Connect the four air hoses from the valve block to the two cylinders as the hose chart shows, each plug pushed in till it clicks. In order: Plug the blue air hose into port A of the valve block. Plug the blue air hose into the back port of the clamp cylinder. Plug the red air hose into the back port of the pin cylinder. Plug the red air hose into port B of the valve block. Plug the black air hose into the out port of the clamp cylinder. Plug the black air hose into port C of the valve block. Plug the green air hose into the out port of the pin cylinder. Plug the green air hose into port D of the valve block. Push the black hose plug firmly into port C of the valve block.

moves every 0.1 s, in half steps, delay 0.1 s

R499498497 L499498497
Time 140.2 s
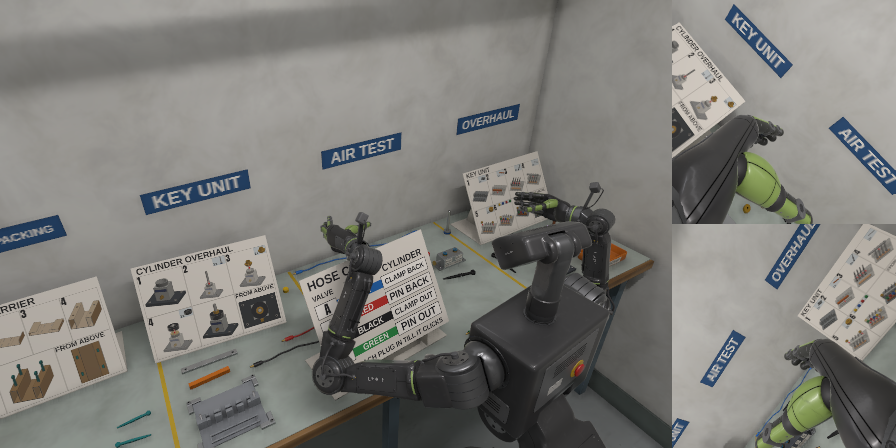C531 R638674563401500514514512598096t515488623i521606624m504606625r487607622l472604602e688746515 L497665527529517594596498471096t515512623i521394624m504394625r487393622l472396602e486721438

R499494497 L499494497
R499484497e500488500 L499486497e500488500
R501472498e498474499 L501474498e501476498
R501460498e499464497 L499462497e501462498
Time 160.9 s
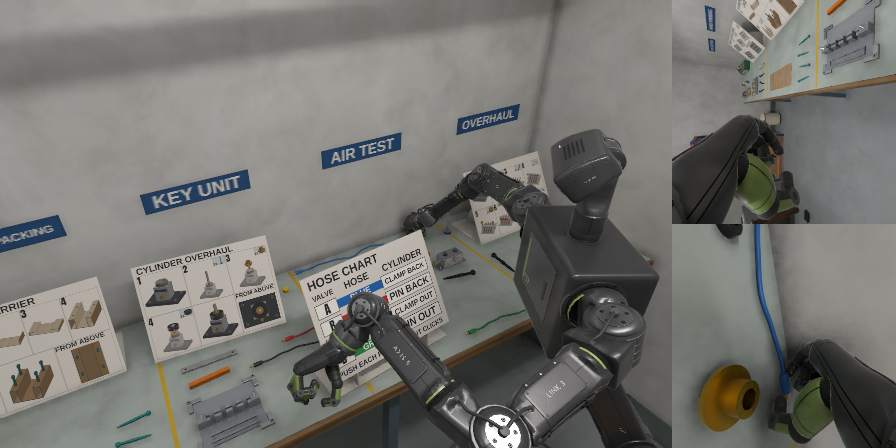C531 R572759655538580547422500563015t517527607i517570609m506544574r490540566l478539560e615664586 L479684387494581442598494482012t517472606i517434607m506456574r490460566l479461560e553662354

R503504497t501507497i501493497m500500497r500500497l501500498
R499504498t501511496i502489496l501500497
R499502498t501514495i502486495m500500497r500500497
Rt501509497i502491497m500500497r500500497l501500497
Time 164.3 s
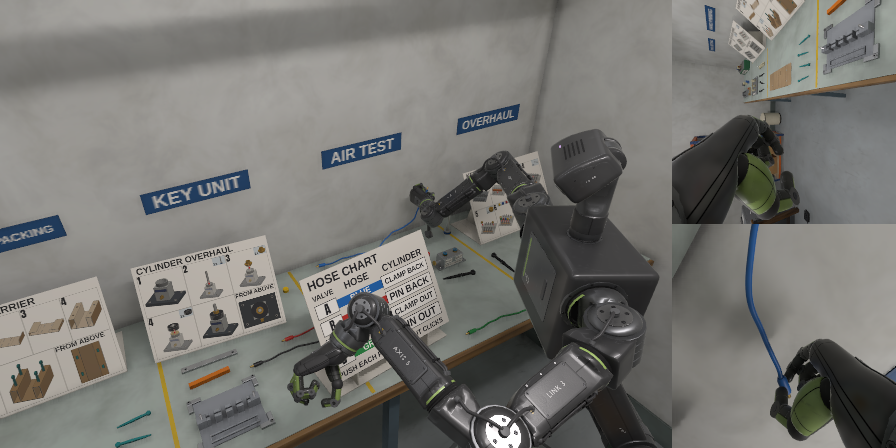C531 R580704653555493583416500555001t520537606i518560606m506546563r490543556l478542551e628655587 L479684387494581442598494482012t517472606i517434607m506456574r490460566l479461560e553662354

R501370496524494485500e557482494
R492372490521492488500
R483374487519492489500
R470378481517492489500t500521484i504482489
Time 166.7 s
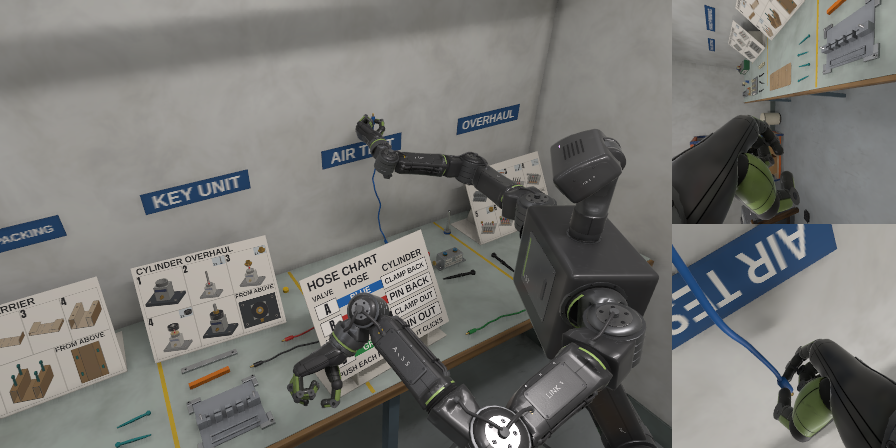C531 R522618622537455582409500541001t516537605i519561608m506546563r490544555l478542551e598653583 L478685387494581442598494482012t517472606i517434607m506456574r490460566l479461560e553663354

R488436479502496499500 L505496496
R495448462502490499500 L512498493503504501500
R494466436503484501500 L518500491504506501500
R493478422503480501500 L519502489504508501500
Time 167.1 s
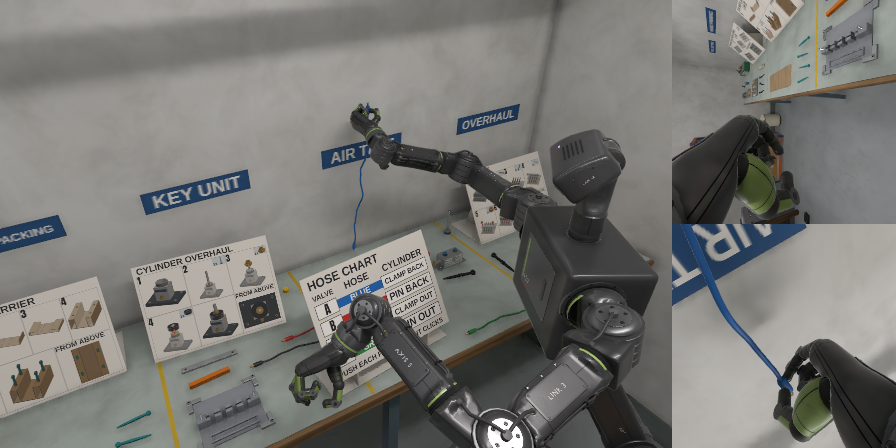C531 R519608617533455583407500537001t516537605i519561608m506546563r490544555l478542551e595651582 L480685387493582443598494480012t517472606i517434607m506456574r490460566l479461560e554663353

R490482421502478499500 L517502489506508500500
R490484421500480500500 L517500489506506500500
R491484422500480500500t503509496i501491495 L520500491504506501500
R491484422500480500500e485490493 L521500492504506499500
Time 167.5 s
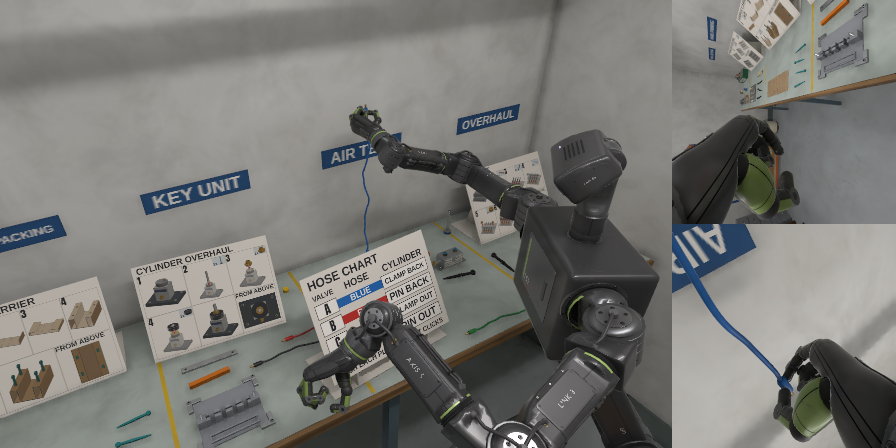C531 R516605600519454587402500522001t516537605i519561608m506546563r490544555l478542551e593651581 L483685385490584446597495475012t517472606i517434607m506456574r490460566l479461560e558664348

R493484422500480500500 L521500492506506498500
R492484420500480500500t502509495 L521498492506506498500
R491486422500480500500 L523498492504506499500
R491486422500480500500 L521498492504506501500
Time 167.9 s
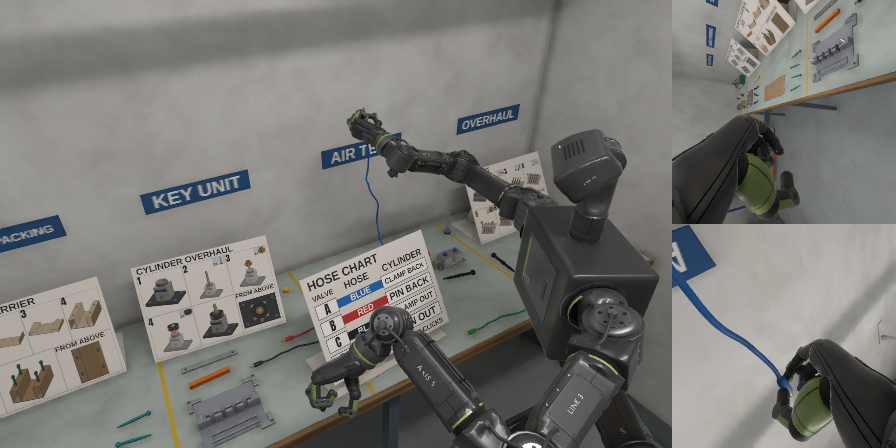C531 R513602581504454589400500505001t518537606i519560607m506546563r490544555l478542551e589649579 L488685383488586450595495469012t517472606i517434607m506456574r490460566l479461560e562664343

R492488424500480500500 L521498494504506499500
R491488422501480502500e473488484 L523498494504506499500
R492488424500480500500 L523496494504506499500
R494488424500480500500 L523496494506504498500
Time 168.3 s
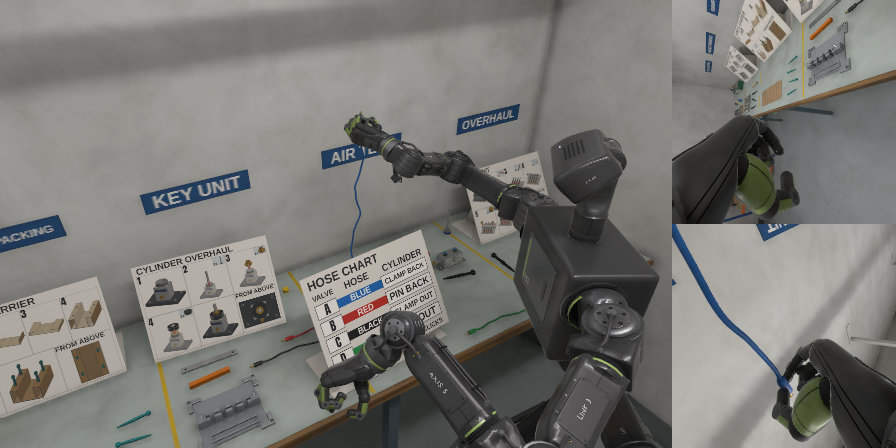C531 R510600567492454589400500491001t518537606i519560607m506546563r490544555l478542551e584648576 L491686383486587452594496465012t517472606i517434607m506456574r490460566l479461560e565664341

R491490422500478500500 L524496496504504499500
R489492423500478500500 L525498497503504497500
R492492424500480500500 L523496498503504497500
R492492426500480500500 L523496498503504497500
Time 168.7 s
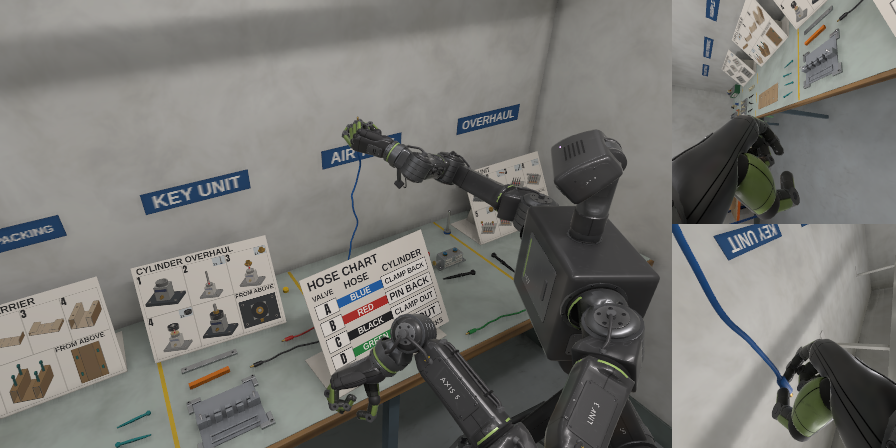C531 R507598550478454586403500476001t518537606i519560607m506546563r490544555l478542551e578646572 L496685382487588455592495462012t517472606i517434607m506456574r490460566l479461560e569664337

R492492426500480500500 L524496496503504497500
R492492424500480500500e468488469 L525496497503504497500
R492494424500480500500e470488470 L525494497504504499500
R490494427500478500500e472490470 L525494497504504499500
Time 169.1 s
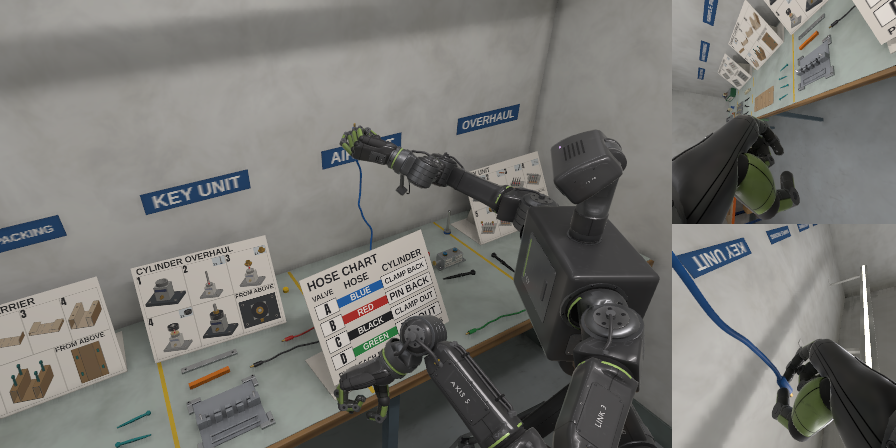C531 R503597532464455582408501460001t518537606i519560607m506546563r490544555l478542551e569644564 L501685381487590458591494459012t517472606i517434607m506456574r490460566l479461560e573663334

R491496429500480500500 L523494498503504497500
R494496443501484502500 L519496499
R496498459500488500500 L515496501
R499498479500492500500
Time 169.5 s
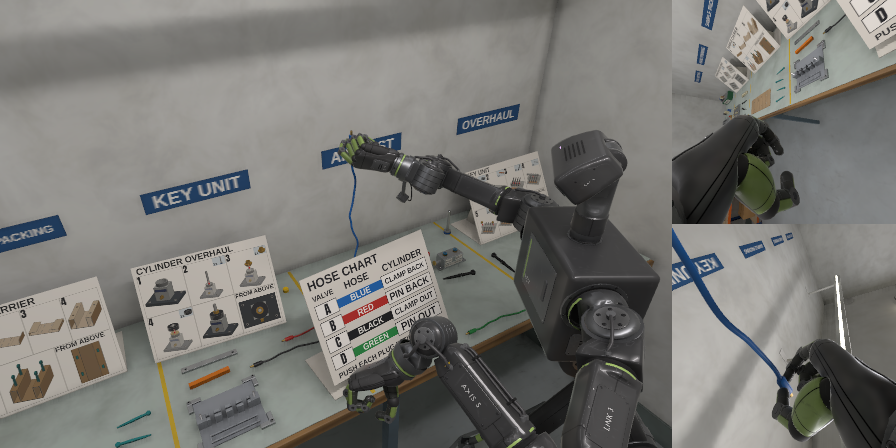C531 R501597518454454576414500449001t518537606i519560607m506546563r490544555l478542551e564643559 L505684381487591460590494457012t517472606i517434607m506456574r490460566l479461560e576663332

L505496502
hold
hold
hold
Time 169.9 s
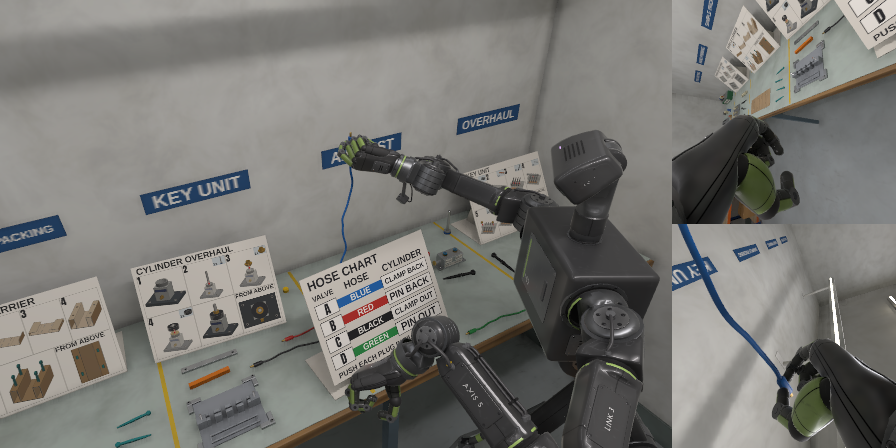C531 R501597518453454576415500448001t518537606i519560607m506546563r490544555l478542551e564643559 L505684381487591460590494457012t517472606i517434607m506456574r490460566l479461560e576663332

hold
R503498503
R504498505 L501498504
hold
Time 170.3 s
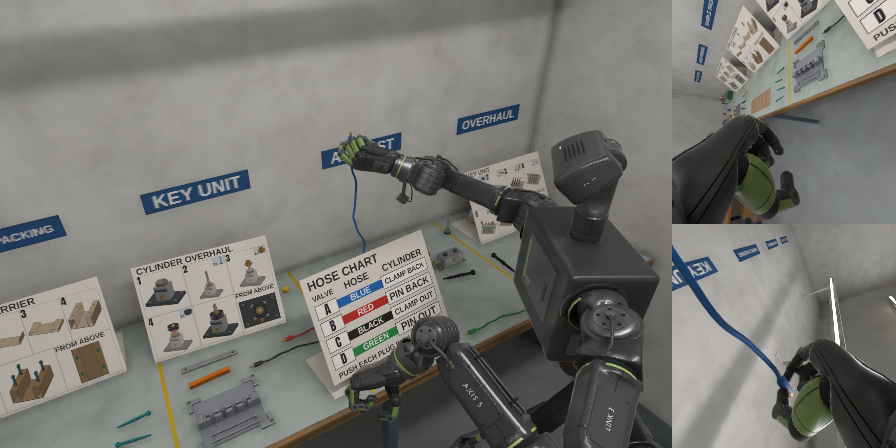C531 R501597518453454576415500448001t518537606i519560607m506546563r490544555l478542551e564643559 L505684381487591460590494457012t517472606i517434607m506456574r490460566l479461560e575663332

hold
hold
hold
hold
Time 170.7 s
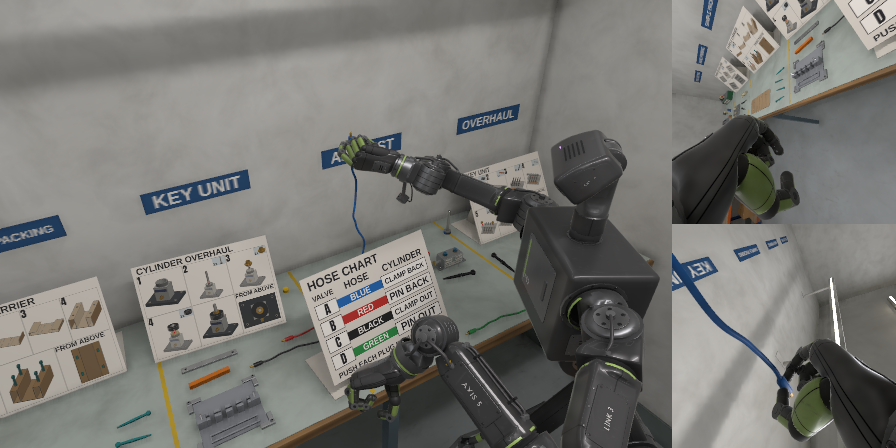C531 R501597518453454576415500448001t518537606i519560607m506546563r490544555l478542551e564643559 L505684381487591460590494457012t517472606i517434607m506456574r490460566l479461560e575663332

B499500495
B497501488
B494502480
B492503472
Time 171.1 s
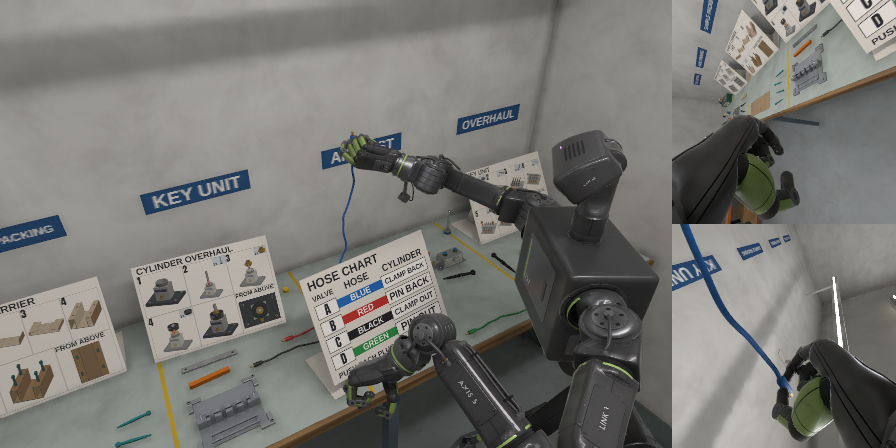C531 R503597521455454577413500450001t518537606i519560607m506546563r490544555l478542551e566643560 L504684384486591460589494455012t517472606i517434607m506456574r490460566l479461560e574663333

B490504464
R505498502 L504496500 B488505456
B486505450
B485506444
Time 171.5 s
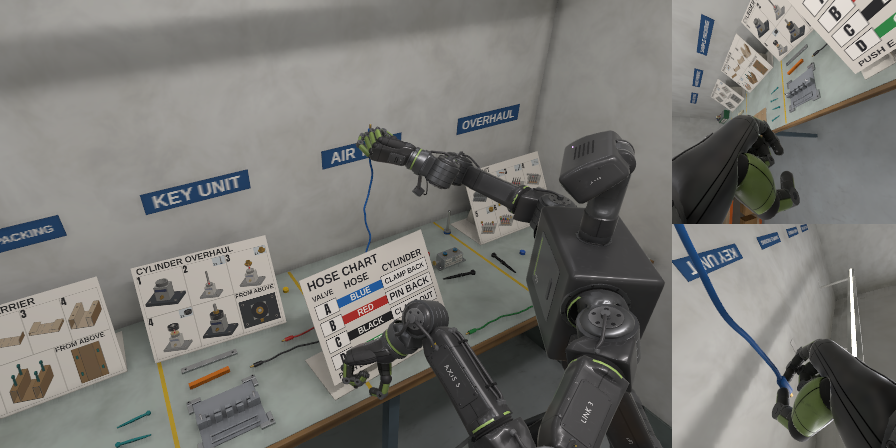C531 R516597533464454581408500460001t518537606i519560607m506546563r490544555l478542551e582643564 L502684397482591462583494445012t517472606i517434607m506456574r490460566l479461560e566663338

B483506437
B482507432
B481508428
B480509424
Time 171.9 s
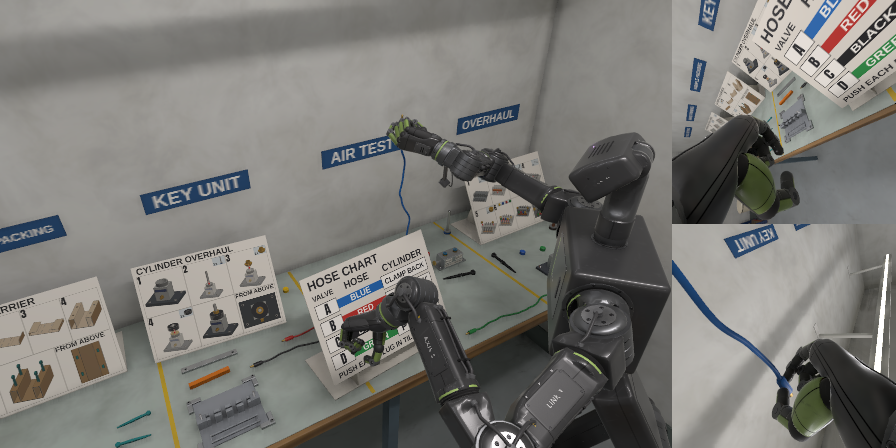C531 R545597552483454587402500481001t518537606i519560607m506546563r490544555l478542551e618643568 L501684423474591467569494428012t517472606i517434607m506456574r490460566l479461560e549663352

B478509420
B478509419
B478509417
B478509416
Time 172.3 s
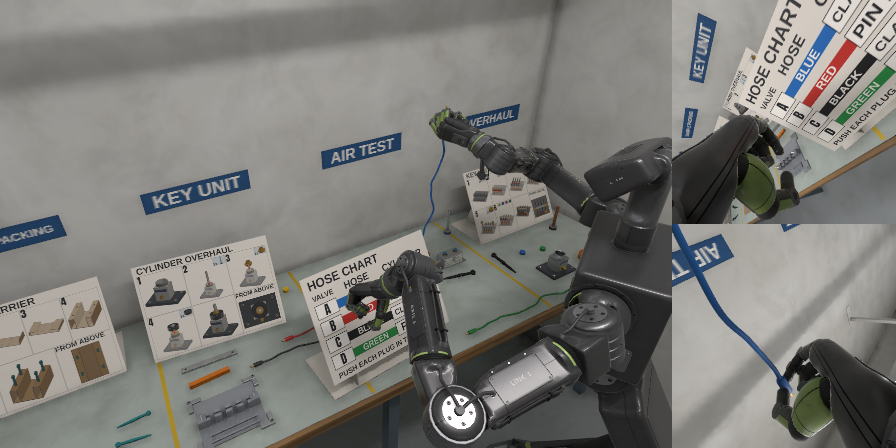C531 R580597565504454589400500505001t518537606i519560607m506546563r490544555l478542551e656643563 L506684450467591474550494414012t517472606i517434607m506456574r490460566l479461560e536663370

B477509416
B477509417
B478509418
B479509421
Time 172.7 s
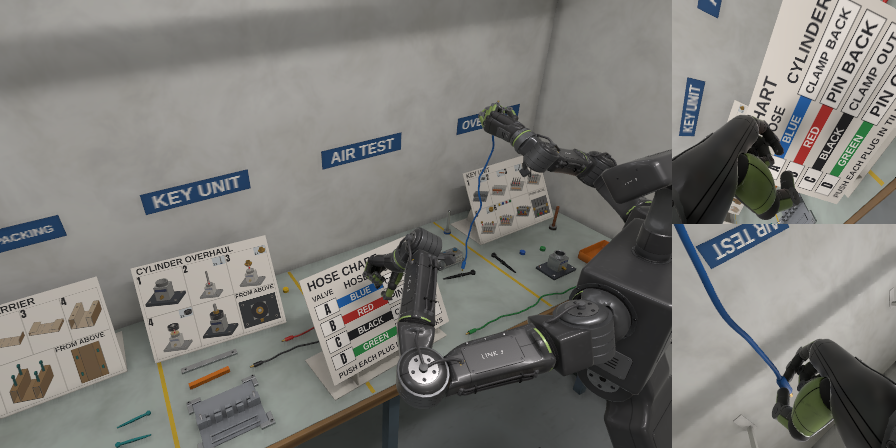C531 R619597569526454585405500530001t518537606i519560607m506546563r490544555l478542551e691643549 L519684476461591483527494404012t517472606i517434607m506456574r490460566l479461560e528663391

B480509424
B481508428
B482507433
B483507438
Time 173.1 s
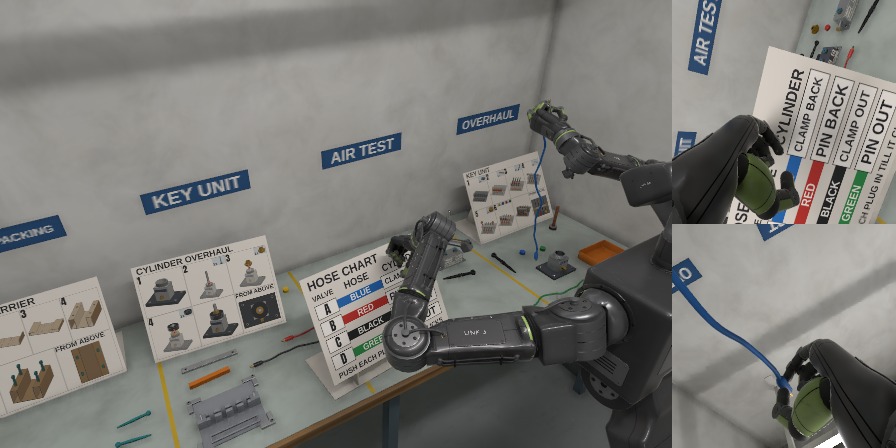C531 R649597566542454578412500548001t518537606i519560607m506546563r490544555l478542551e713643534 L532684494459591491508494401012t517472606i517434607m506456574r490460566l479461560e525663406

B485506444
B487505451
B488504457
B490504464
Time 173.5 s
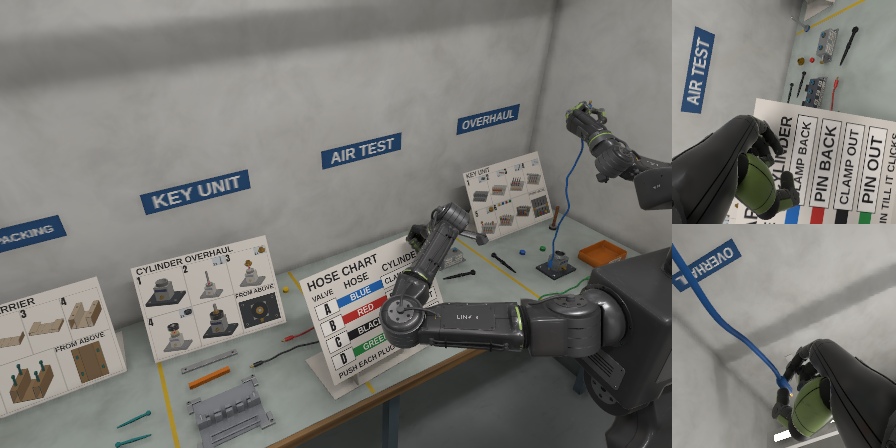C531 R673597559554454570421500561001t518537606i519560607m506546563r490544555l478542551e732643516 L546684506458591498492494401012t517472606i517434607m506456574r490460566l479461560e525663422

B492503472
B495502480
B497501488
hold
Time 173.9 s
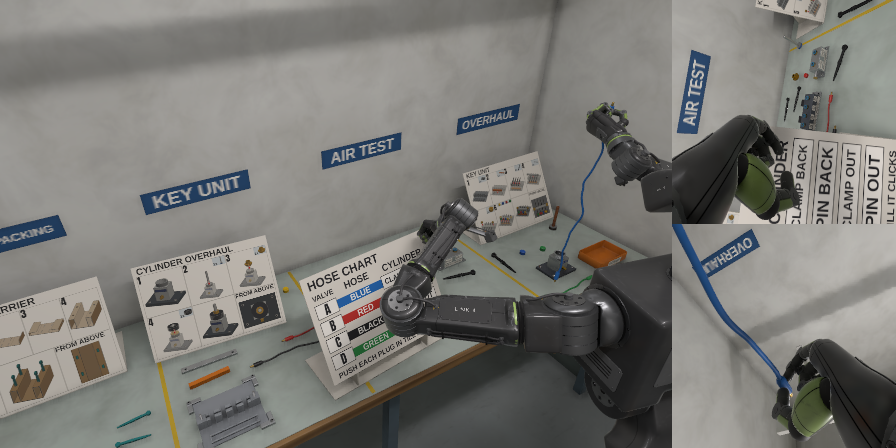C531 R684597554560454566426500567001t518537606i519560607m506546563r490544555l478542551e740643505 L554684511458591501484494401012t517472606i517434607m506456574r490460566l479461560e526663430

hold
hold
hold
hold
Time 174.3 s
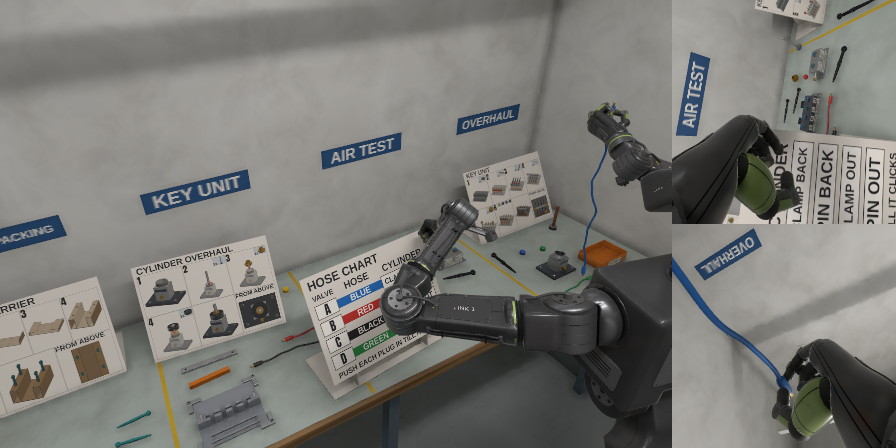C531 R684597554560454566426500567001t518537606i519560607m506546563r490544555l478542551e741643504 L554684512458591501484494402012t517472606i517434607m506456574r490460566l479461560e526663431

hold
hold
hold
Rt502509496i501491495
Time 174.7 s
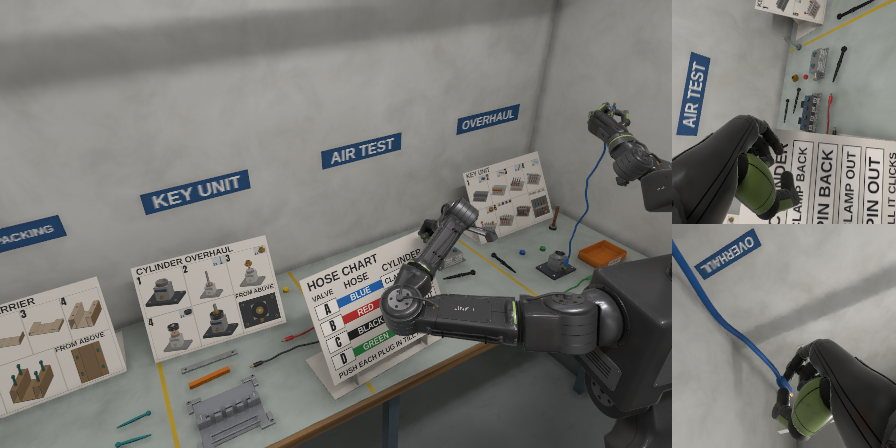C531 R684597554560454566426500567001t518537606i519560607m506546563r490544555l478542551e741643504 L554684511458591501484494402012t517472606i517434607m506456574r490460566l479461560e526663430

hold
hold
hold
R480500493500494500500 L498496498
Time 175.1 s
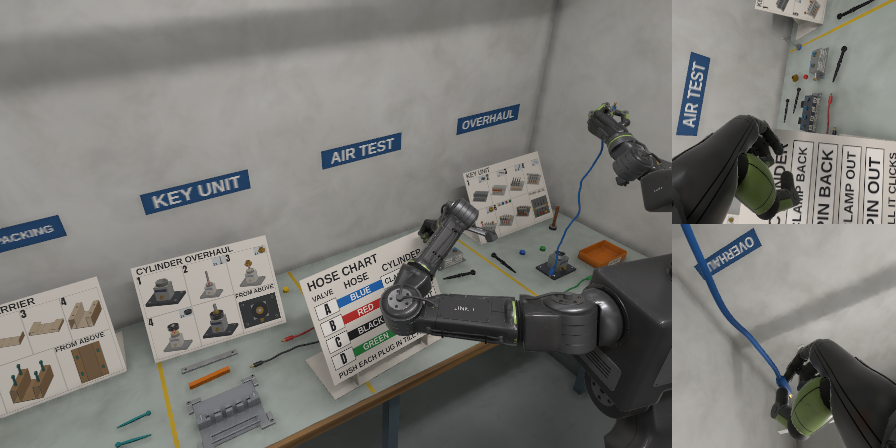C531 R684597554560454566426500567001t519537606i518560607m506546563r490544555l478542551e741643504 L554684511458591501484494402012t517472606i517434607m506456574r490460566l479461560e526663430

R455500489500488500500 L496494498500500502500
R437500486500482500500 L492494497500500504500
R429498485500480500500 L490494497
R425500483500480500500 L490492495500500504500
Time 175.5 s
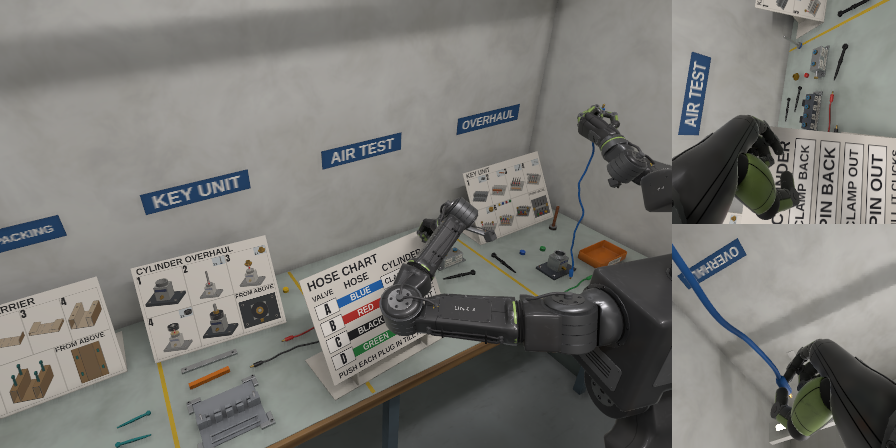C531 R671597552552454572419501558001t519537606i518560607m506546563r490544555l478542551e734643507 L552683511456590501484493402012t517472606i517434607m506456574r490460566l479461560e526662430

R427500483500480500500 L492492495502500504500
R429500483500480500500e461496511 L492492497502500504500
R429500483500480500500e458494509 L492494497500500504500
R429500483500480500500e458498509 L492494497500498504500
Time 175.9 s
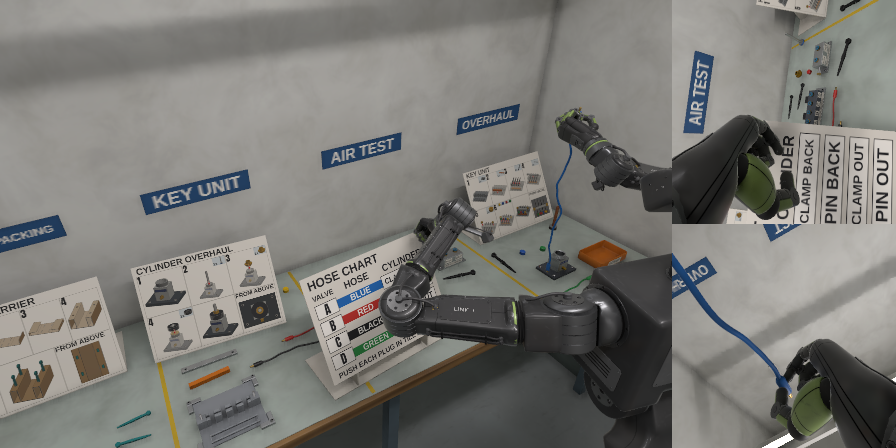C531 R656598549542454578412501548001t519537607i518560607m506546563r490544555l478542551e727643509 L550682511454589502484494401012t517472606i517434607m506456574r490460566l479461560e526662429

R429502485500480500500e454500507 L494494494500498504500
R429502485500480500500e458504507 L494492494502500504500
R429502485502480500500e456504505 L494494494502500506500
R429500483502480502500e454500503 L494494496
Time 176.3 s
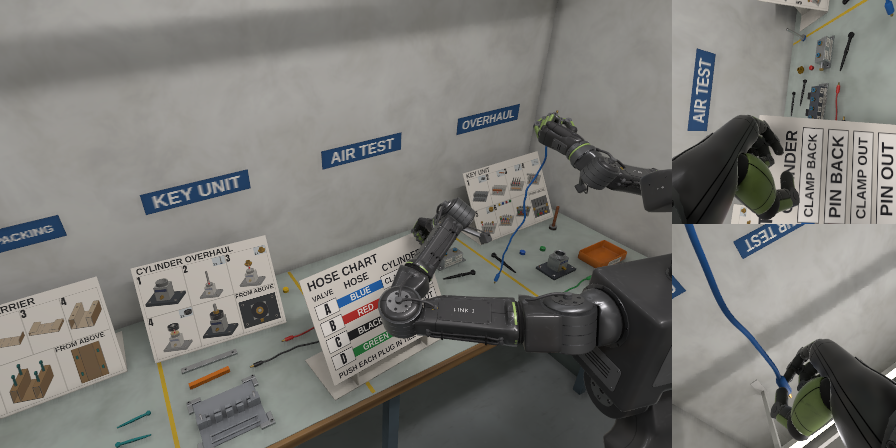C531 R640599547530455584406501534001t519537607i518560607m506546563r490544555l478542551e717642511 L548681510451587502485494401012t517472606i517434607m506456574r490460566l479461560e525662428

R429502483500480500500 L496494496500500504500
R429502485500480500500t500509494 L494494494500500506500
R429502485500480500500 L494494494502498506500
R431500485500480500500 L496496494502498506500
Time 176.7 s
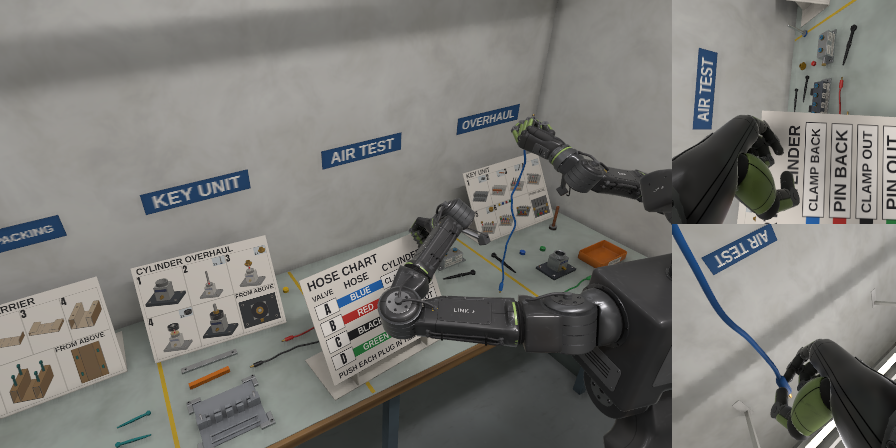C531 R623600544518454587402500521001t519537606i518560607m506546563r490544555l478542551e708643511 L546681510448585502486494401012t517472606i517434607m506456574r490460566l479461560e525661427

R429502483500480500500 L496496494
R429502483500480500500 L495496492500500504500
R429504485500482500500e453498493 L494496494502498506500
R431504485500482500500t500511494e459498493 L496498494502498506500
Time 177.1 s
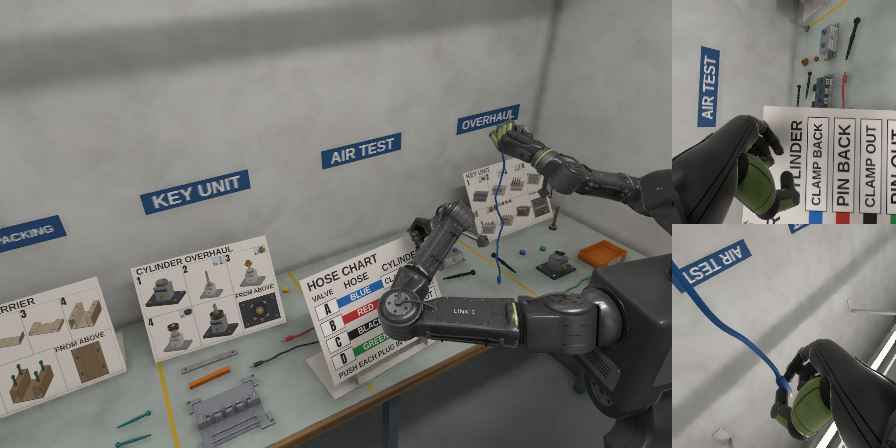C531 R606600541506455589400500507001t519536606i518560607m506546563r490544555l478542551e698644511 L544680509445584503487495401012t517472606i517434607m506456574r490460566l479461560e525661425

R429502485500480500500t500510495i502492496 L496498494502500506500
R429502485500480500500t500511493i502491495 L495498492502500506500
R431504485500482500500 L495498492502498506500
R435510484500484500500t500513492i502489494r500499500e461486487 L497498492502498506500
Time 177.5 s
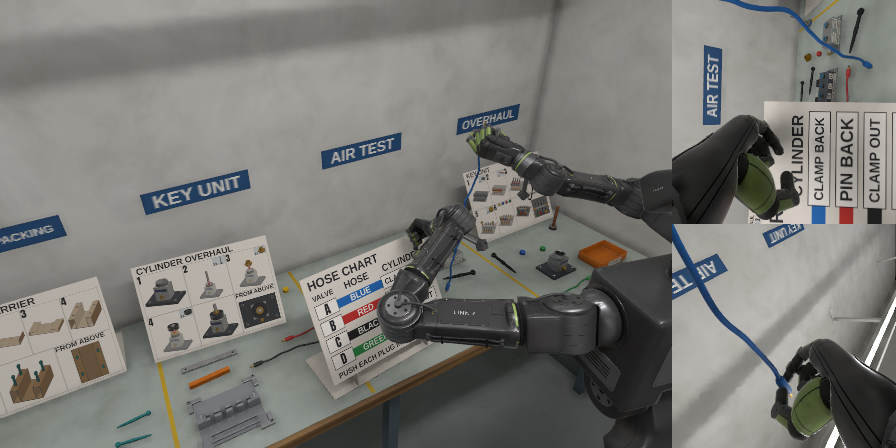C531 R590601538494455589400500493001t519537606i519560607m506546563r490544555l478542551e688644509 L542680508442581504488496401012t517472606i517434607m506456574r490460566l479461560e524661424

R443518488500486500500t500515490i502487492e465496488 L498498494502498506500
R471530492500490500500t500513492i501489494
R500548498498496500500t500512493 L502496498500500502500
R528546502t500509495i502492496
